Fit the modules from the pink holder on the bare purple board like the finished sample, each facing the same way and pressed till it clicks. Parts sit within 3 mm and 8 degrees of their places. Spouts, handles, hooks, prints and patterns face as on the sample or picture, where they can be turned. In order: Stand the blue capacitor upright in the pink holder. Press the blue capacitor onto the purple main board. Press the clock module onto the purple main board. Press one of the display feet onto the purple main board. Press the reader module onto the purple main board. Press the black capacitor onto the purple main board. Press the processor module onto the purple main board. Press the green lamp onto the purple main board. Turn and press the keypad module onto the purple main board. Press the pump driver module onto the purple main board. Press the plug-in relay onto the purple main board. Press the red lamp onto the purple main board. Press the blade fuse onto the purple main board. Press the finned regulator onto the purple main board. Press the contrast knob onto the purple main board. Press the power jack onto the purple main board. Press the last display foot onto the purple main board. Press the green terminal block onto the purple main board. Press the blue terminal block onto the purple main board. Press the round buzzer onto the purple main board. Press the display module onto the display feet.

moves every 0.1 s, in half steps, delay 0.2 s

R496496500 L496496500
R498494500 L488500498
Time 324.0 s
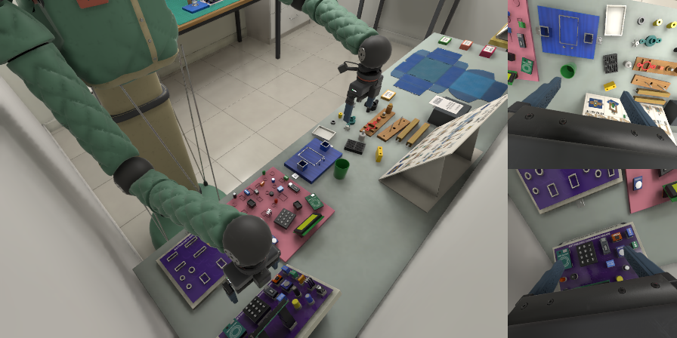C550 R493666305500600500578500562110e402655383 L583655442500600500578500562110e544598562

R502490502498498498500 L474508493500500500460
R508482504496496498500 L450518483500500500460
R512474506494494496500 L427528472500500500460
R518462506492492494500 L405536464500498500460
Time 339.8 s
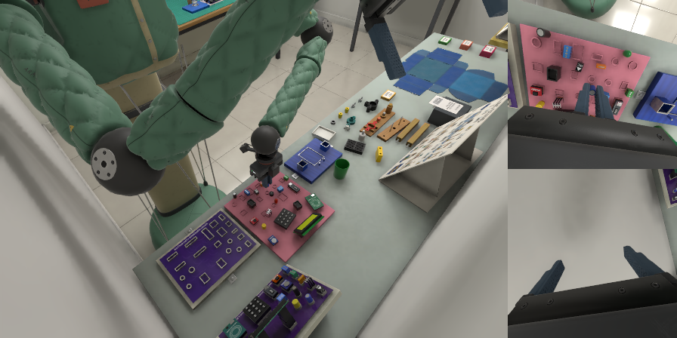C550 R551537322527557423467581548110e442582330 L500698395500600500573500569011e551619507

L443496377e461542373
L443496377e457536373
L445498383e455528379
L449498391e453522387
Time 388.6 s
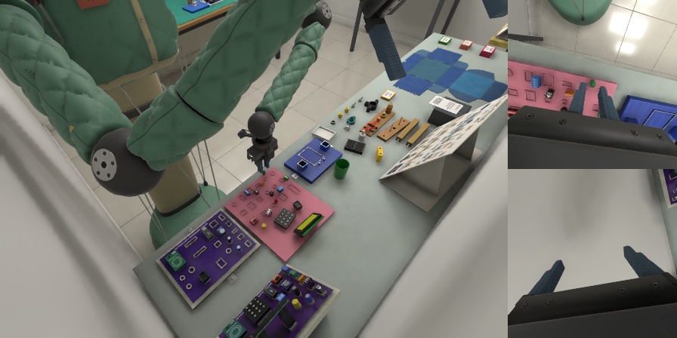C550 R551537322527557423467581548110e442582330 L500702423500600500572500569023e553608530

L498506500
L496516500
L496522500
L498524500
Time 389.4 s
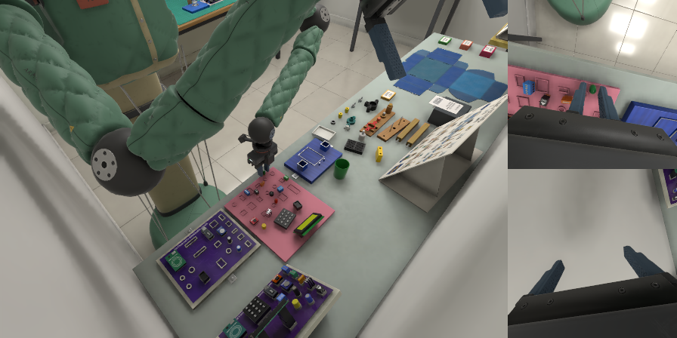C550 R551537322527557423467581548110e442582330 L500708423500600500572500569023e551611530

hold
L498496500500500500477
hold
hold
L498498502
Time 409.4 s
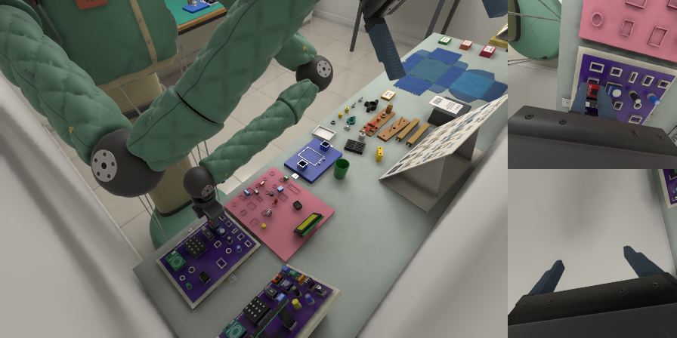C550 R551537322527557423467581548110e442581331 L456704368500600500569500427019e542621455

L498522502
L498528504
L498530506
hold
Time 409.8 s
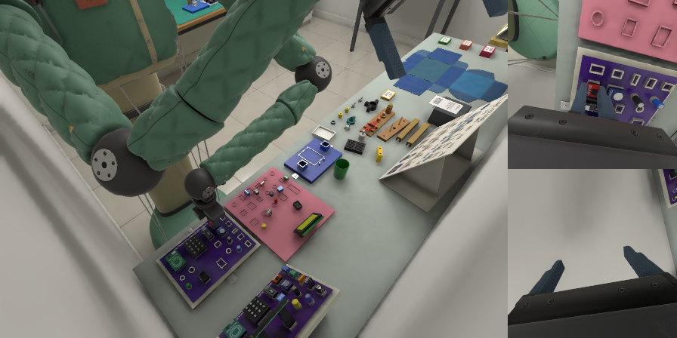C550 R551537322527557422467581548110e442581331 L456706368500600500569500428019e541622455

L498528506
L498518504
L498508502
L496500502
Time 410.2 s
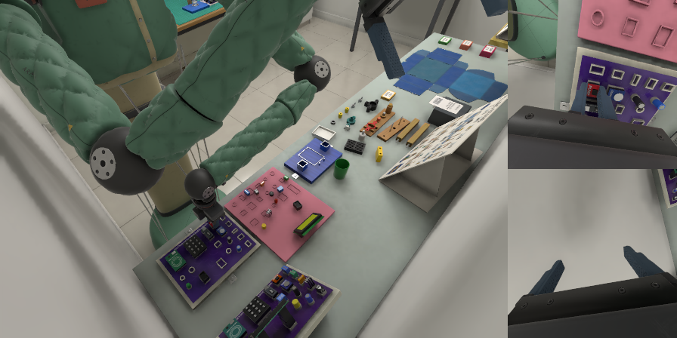C550 R551537322527557422467581548110e442582331 L456706368501600500569499428019e541622455

L496496500
L496494500
L496494500500500500500
hold
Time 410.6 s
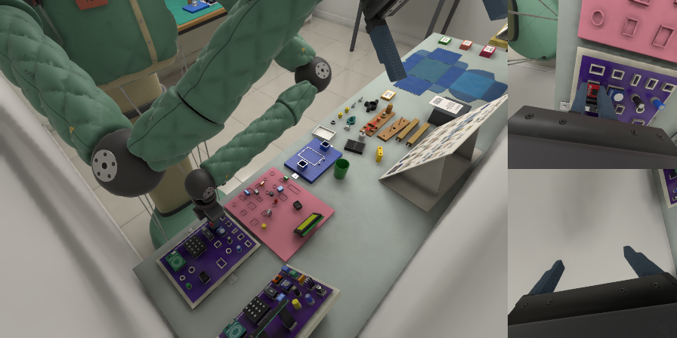C550 R552537322527557423467581548110e442581331 L456706368500600500569500428019e541622455

hold
L496496500500500500510
L496498500500500500509
hold
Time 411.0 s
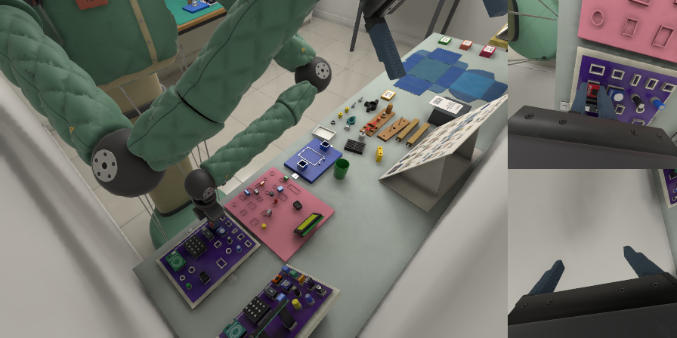C550 R551537322527557423467581548110e442581331 L456706368500600500569500428019e541622455

hold
hold
hold
hold
hold
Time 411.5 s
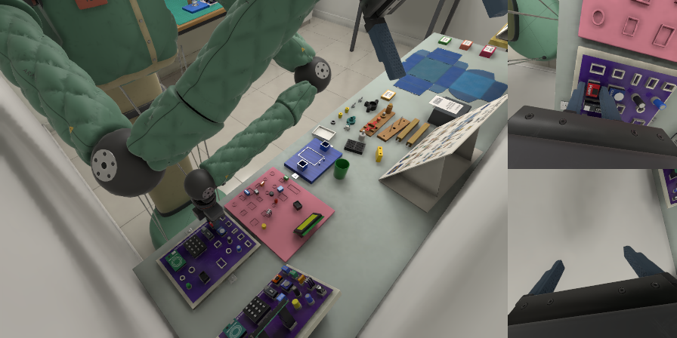C550 R551537322527557423467581548110e442581331 L456706368500600500569500428028e541622455

L502480504
L510464508e520478504
L541462525500502500500e541464527
L575470546500504500500e557456559
L602482563500506500500e564450584
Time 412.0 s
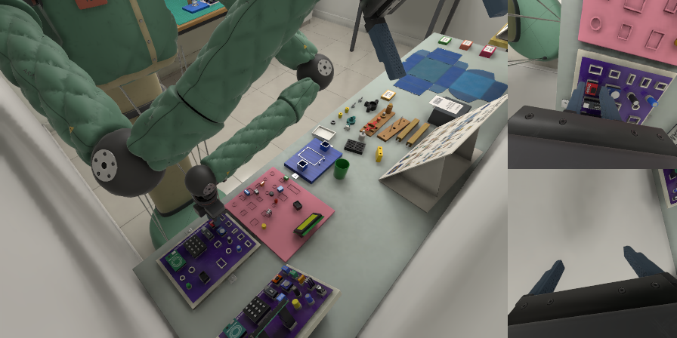C550 R551537322527557423467581548110e442581331 L460701371500600500569500427028e546618458

L616490569500508500500e562444594
L620496571500508500500e558440599
L620500571500508500500
L616498569502508500500
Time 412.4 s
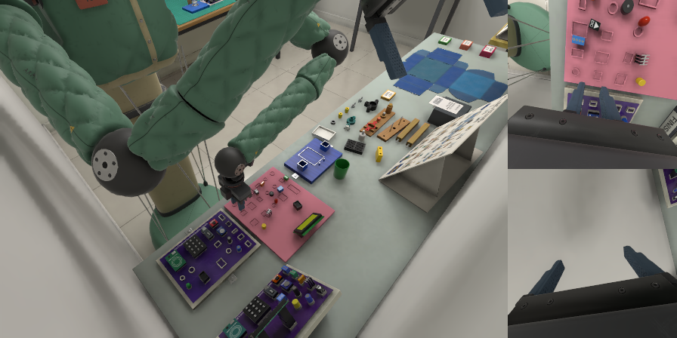C550 R552537322527557422467581548110e442581331 L484699384500600500565500424028e559607478

L608498563502508500500
L593502556500508498500
L575506546500506498500e517462554
L549512531e511478528
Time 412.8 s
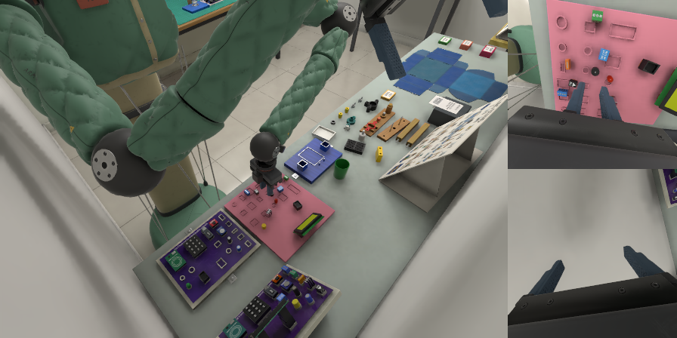C550 R551537322527557423467581548110e442582330 L507699398500600500560500420028e566595497

L526516515500502500500
L510512508
hold
hold
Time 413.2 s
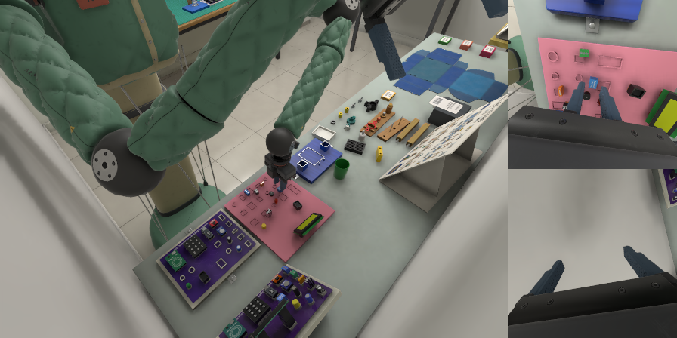C550 R551537322527557423467581548110e442582330 L515702402500600500559500419028e568592503

hold
hold
L496506500
L496516500500498500500
L496522500
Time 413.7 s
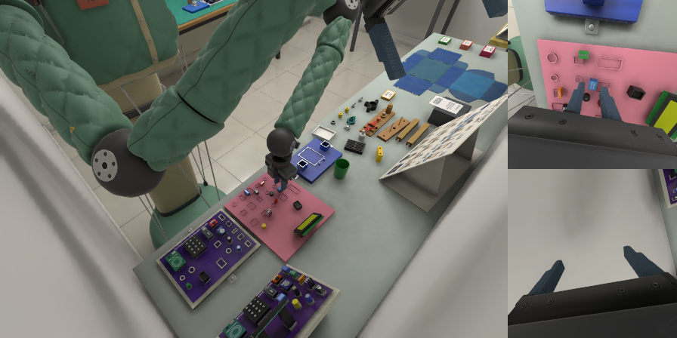C550 R551537322527557423467581548110e442582330 L515703402500600500559500419028e568593503

L498522500
L498518500
L498510500
hold
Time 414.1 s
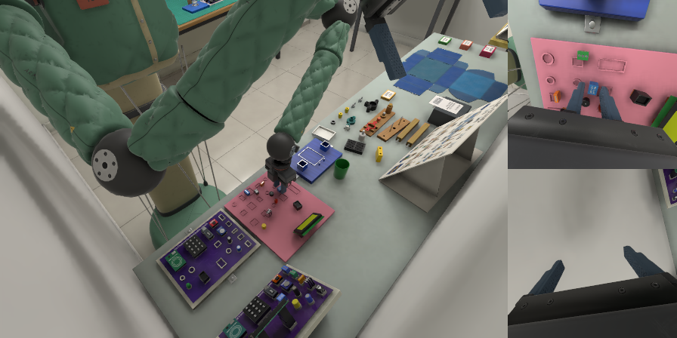C550 R551537322527557423467581548110e442582330 L514708402500600500559500419028e566595502

hold
L498498502500500500472
hold
hold
hold
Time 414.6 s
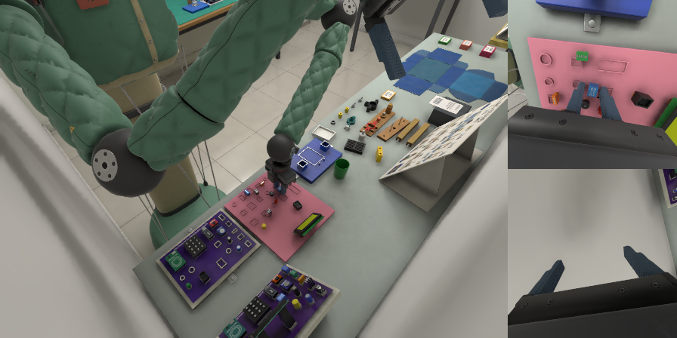C550 R551537322527557423467581548110e442582330 L515709402500600500559500419026e566595502

hold
hold
L496478500
L492458494
L473436477
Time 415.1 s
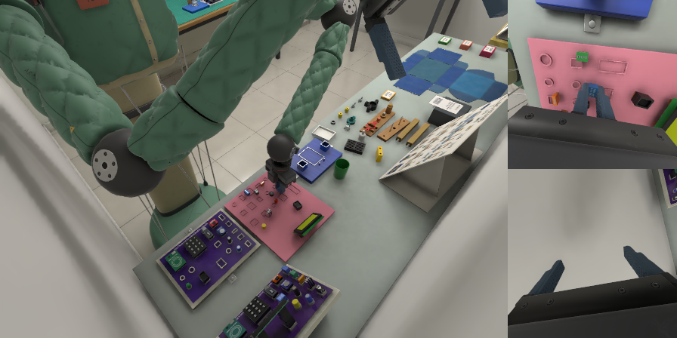C550 R551537322527557423467581548110e442582330 L515708402500600500559500419014e567595502

L451430457500498500500
L424448430500496498500e492518416
L406476410502494498500e477538387
L395492399502492500500e463552375
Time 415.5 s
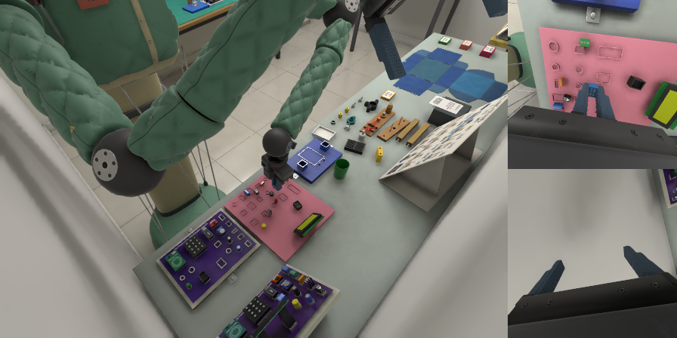C550 R551537322527557422467581548110e442582330 L508696396500600499560500420014e567595494

L395496401500492500500e455552381
L393498401498492500500e449550381
L396496403498492500500e443546381
L400498406500492500500e437542386
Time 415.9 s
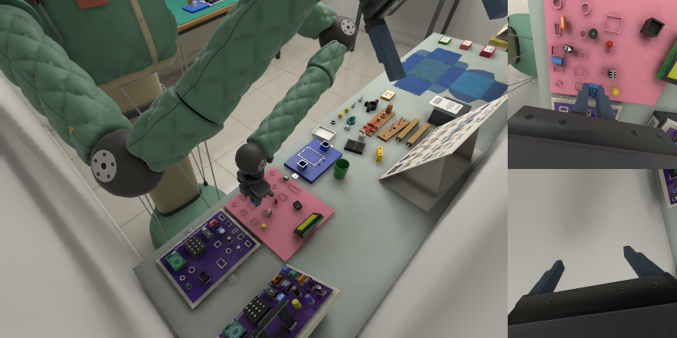C550 R551537322527557423467581548110e442581331 L487695375500600501564500423014e558606468

L408502414500492500500e435536398
L422514428
L441524445498498500500
L463530467
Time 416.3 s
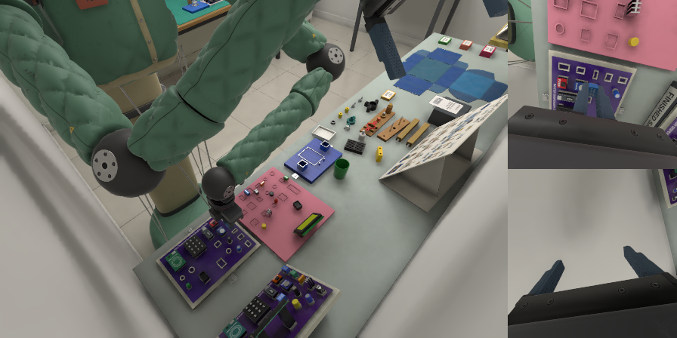C550 R551537322527557423467581548110e442581331 L467696356500600501569501427014e545614447

L484528488
L496518498
hold
L498498500
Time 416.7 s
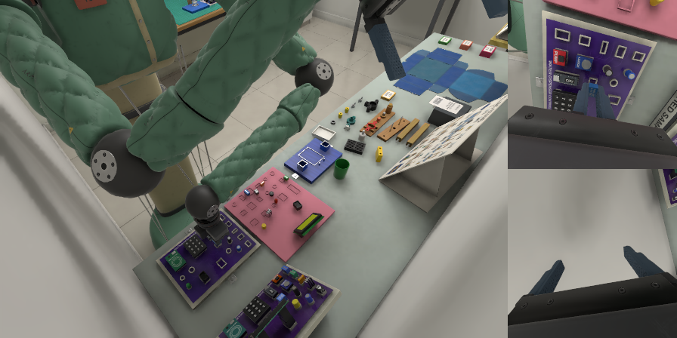C550 R551537322527557423467581548110e442581331 L460702350500600500569500427014e540617443

hold
L496498500
L496502500
L498508500
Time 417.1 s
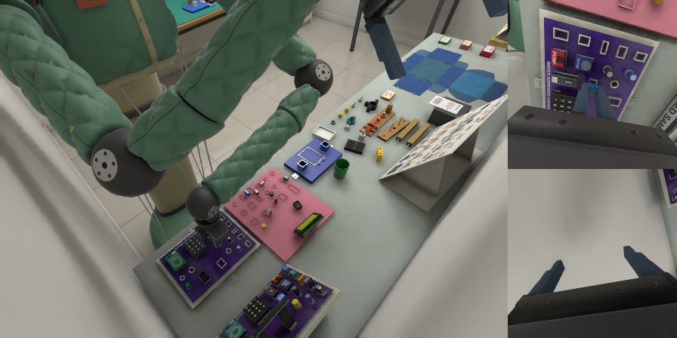C550 R551537322527557423467581548110e442581331 L461702350500600500569500427014e539617443

L498512500
L498514502
L496516502
L498524504
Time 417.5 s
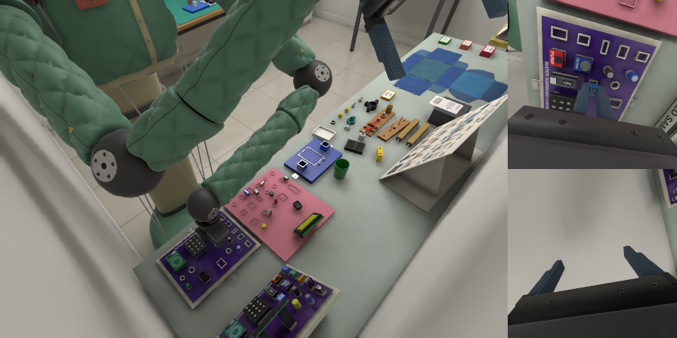C550 R551537322527557423467581548110e442581331 L461704350500600500569500427014e539618443

L498532506
L498538506
hold
L498528506
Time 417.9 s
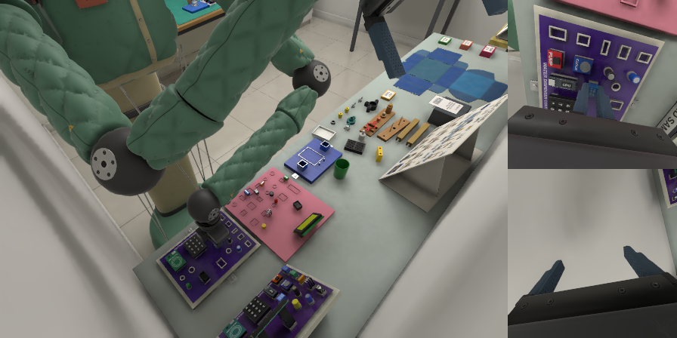C550 R551537323527557422467581548110e442581331 L461706350500600499569499427014e538619443

L498518504
L498508502
L496502502
L496496500
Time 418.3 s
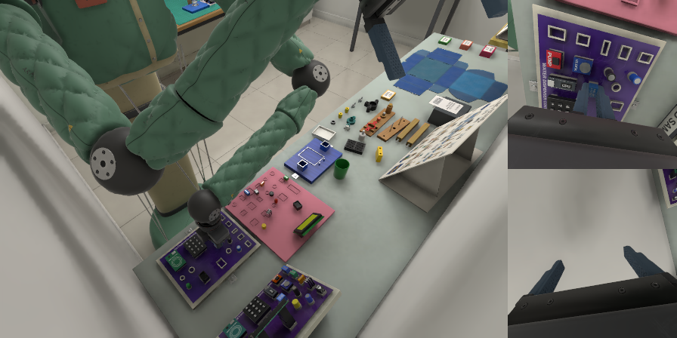C550 R551537322527557423467581548110e442582331 L461706350500600499569500427014e538619443

hold
hold
hold
hold
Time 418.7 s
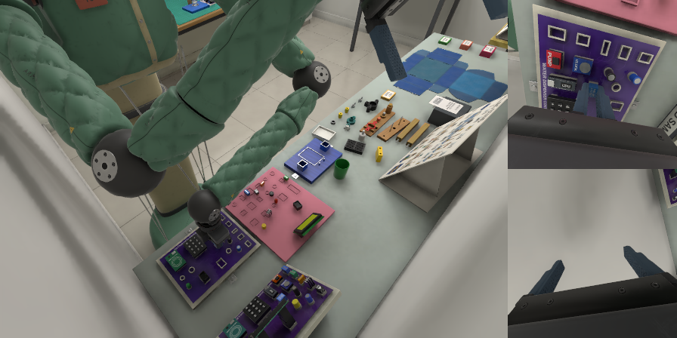C550 R551537322527557423467581548110e442581331 L461706350500600500569500427014e538619443

L496496500502498500510
L496498502
hold
hold
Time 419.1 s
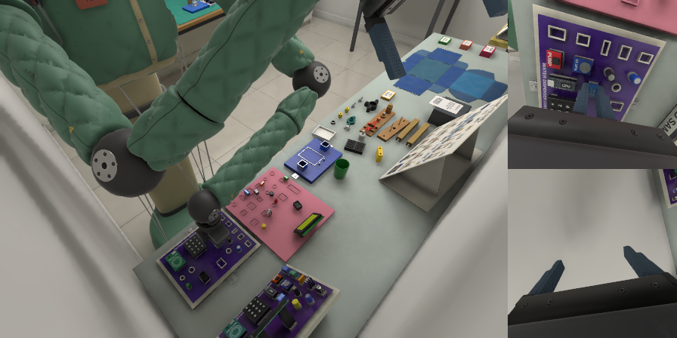C550 R551537322527557423467581548110e442581331 L461706350500600500569500428024e538619443

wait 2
L498498500
hold
L498498500
hold
L498488500e506492492
L498470502e512484492
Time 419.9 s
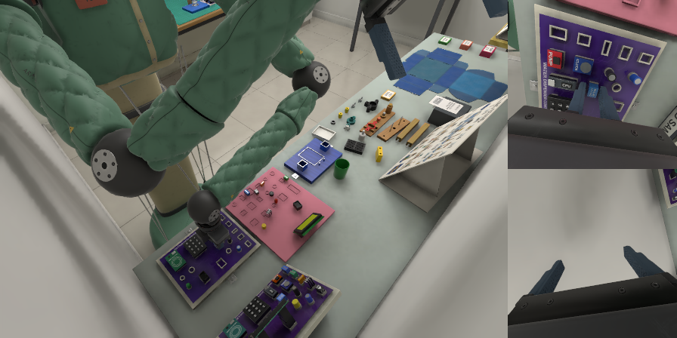C550 R551537322527557423467581548110e442581331 L461706350500600501569501428024e538619443

L514452514
L543444537
L574454562500500498497
L596474582
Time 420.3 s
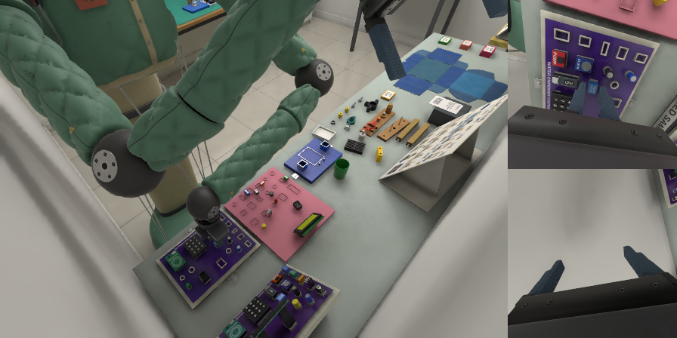C550 R551537322527557423467581548110e443581331 L463699351500600500569500428024e544615446

R496496502 L608490591e567458606
L610496593e561454611
L604498587e551454607
L602500585e545454605
